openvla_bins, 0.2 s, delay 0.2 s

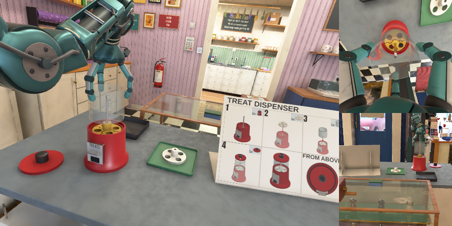R -194 -65 568, -12 93 35, 59 35 -73, 103, tips 0 -61 153, 51 30 153, -52 30 153. Base. Camera 410, 12 -93 -35

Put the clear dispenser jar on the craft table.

137 107 114 127 140 133 152 128 127 128 130 129 128 126 129 129 128 128 128
